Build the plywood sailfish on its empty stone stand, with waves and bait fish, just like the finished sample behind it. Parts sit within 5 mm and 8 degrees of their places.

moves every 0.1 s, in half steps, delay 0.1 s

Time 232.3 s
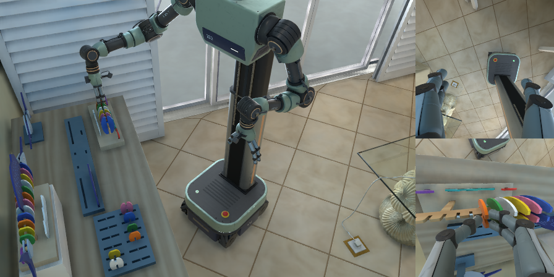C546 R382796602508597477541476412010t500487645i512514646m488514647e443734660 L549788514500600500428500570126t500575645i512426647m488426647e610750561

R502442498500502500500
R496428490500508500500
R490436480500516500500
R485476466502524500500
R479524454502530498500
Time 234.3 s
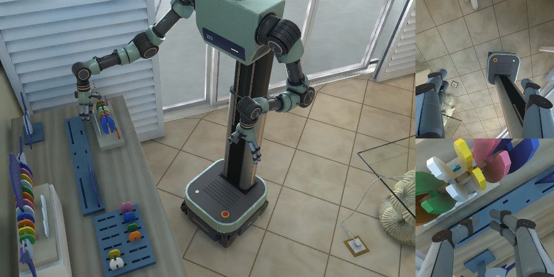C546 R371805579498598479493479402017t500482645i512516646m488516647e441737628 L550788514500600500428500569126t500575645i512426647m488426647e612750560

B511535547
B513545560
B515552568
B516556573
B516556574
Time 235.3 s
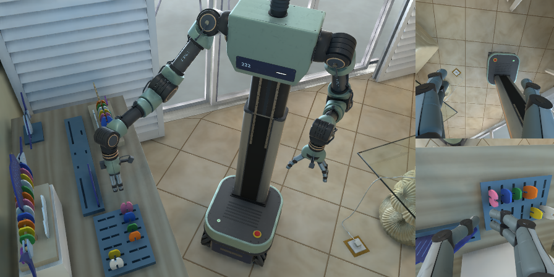C546 R426805473506598481533480408017t500482645i512516646m488516647e469737547 L617789485499600500406499535126t500575645i512426647m488426647e654749554

hold
hold
hold
hold
hold
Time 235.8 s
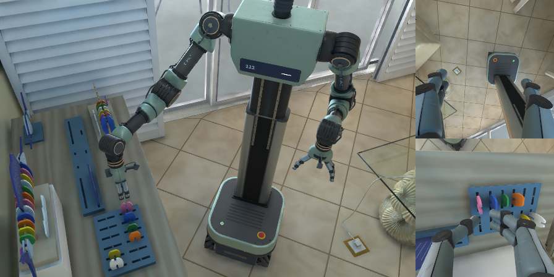C546 R427805470507598481534479408017t500482645i512516646m488516647e470737546 L617788486500600500406500533126t500575645i512426647m488426647e654750554

hold
hold
hold
hold
R500534504
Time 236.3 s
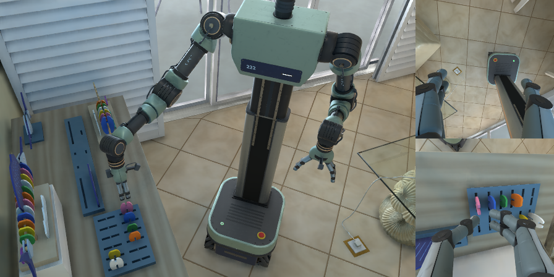C546 R428805470507598481535480408017t500482645i512516646m488516647e470737545 L619788485500600500406500533126t500575645i512426647m488426647e654750554

R502566506
R504570504
R502550502
R500534502500500500500
R498524506
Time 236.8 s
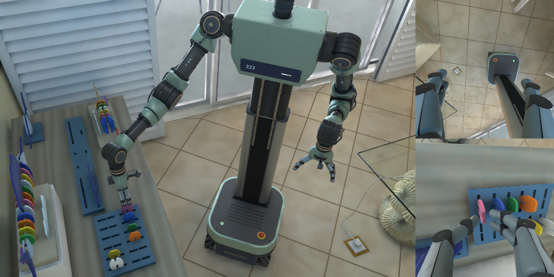C546 R428819470507598481534480408017t500482645i512516646m488516647e472735540 L618788485500600500406500533126t500575645i512426647m488426647e654750554

R500512506
hold
R502498502
hold
hold
hold
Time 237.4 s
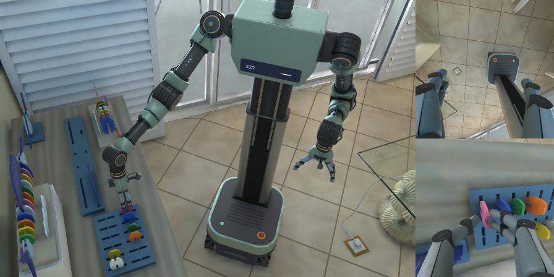C546 R428821471507598481534480408017t500482645i512516646m488516647e472735539 L618788485500600500406500533126t500575645i512426647m488426647e654750554

hold
Rt500516496i500495500m500495500
hold
Rt500512497
Rt500506498i500497500
Rt500508497i500495499m500495499
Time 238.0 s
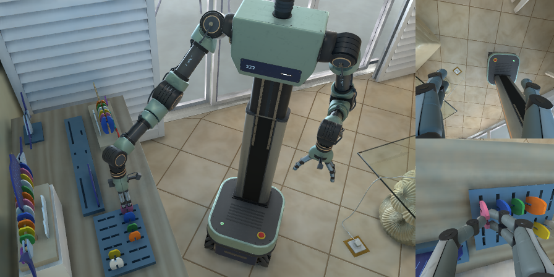C546 R428821471507598481534480408002t500495643i512514647m488514647e472735539 L618788485500600500406500533126t500575645i512426647m488426647e654750554

Rt500511495i500493498m500493498
Rt500512495i500490497m500491497
Rt500512495i500488496m500489496
Ri500486495m500487495
Ri500484493m500485494
hold
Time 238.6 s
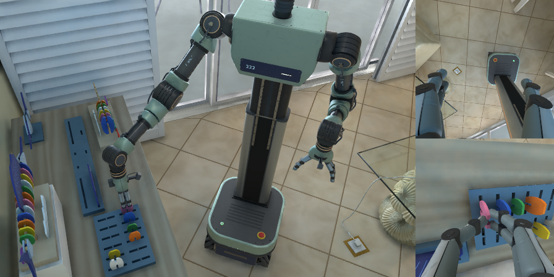C546 R428821471507598481534480408000t500497644i512514648m488513647e472735539 L618788485500600500406500533126t500575645i512426647m488426647e654750554

hold
hold
hold
R502500500
hold
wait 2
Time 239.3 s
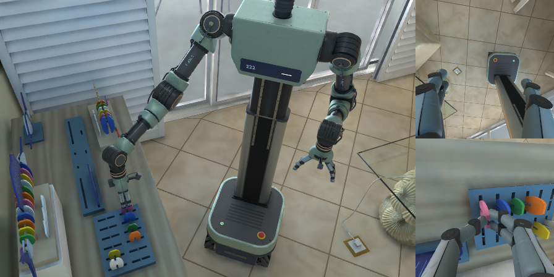C546 R428821471507598481534480408000t500496644i512513647m488513647e471735538 L618788485500600500406500533126t500575645i512426647m488426647e654750554

R500466502
R500432504500498500500
R490406522498492500500
R483402542498484500500
R475400560500476500500
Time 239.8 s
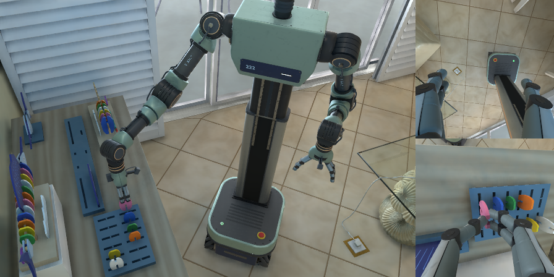C546 R427808473508598481538479410000t500496644i512513647m488513647e468737550 L618788485500600500406500533126t500575645i512426647m488426647e654750554

R473404568500472498500
R469406571500470498500
R469408571500468498500
R469410569500470500500
R471410568500470500500
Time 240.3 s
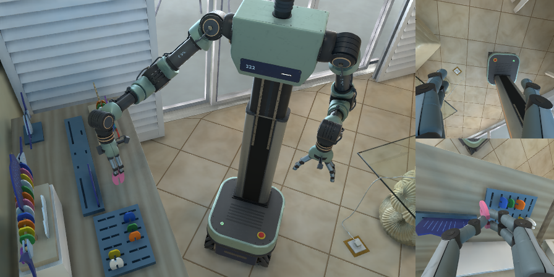C546 R419784490513598483559479422000t500496644i512513647m488513647e455727568 L618788485500600500406500533126t500575645i512426647m488426647e654750554

R475420562500474498500
R479434550500478498500
R489460530
hold
R504498500500500500500
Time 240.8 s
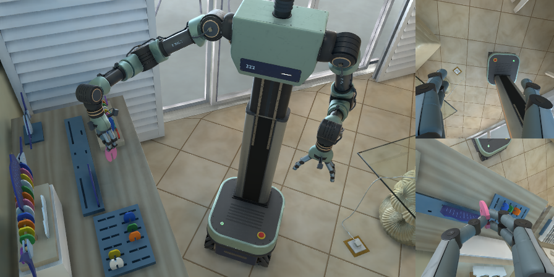C546 R414768502516598486572479434000t500496644i512513647m488513647e447716577 L618788485500600500406500533126t500575645i512426647m488426647e654750554

R502498500
B500500499
B498495492
B495487478
B490478461
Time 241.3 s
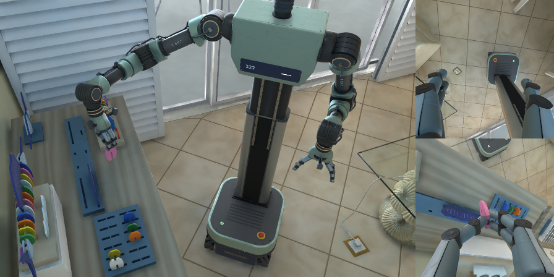C546 R412768504515598486571479433000t500496644i512513647m488513647e446716582 L617789485500600500406500534126t500575645i512426647m488426647e652750553

B486470446
B482463434
B481459428
B480459426
B481460427
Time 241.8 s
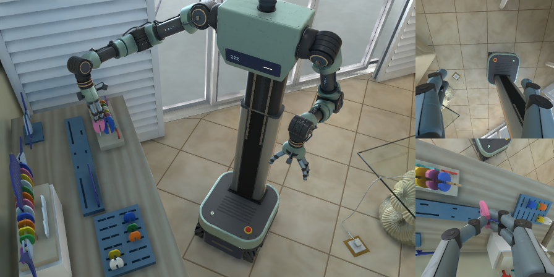C546 R389769555512598482555479419000t500496644i512513647m488513647e439716627 L585788493500600500415500553126t500575645i512426647m488426647e633750552

B482465434
B486470444
B489477457
B494486474
hold
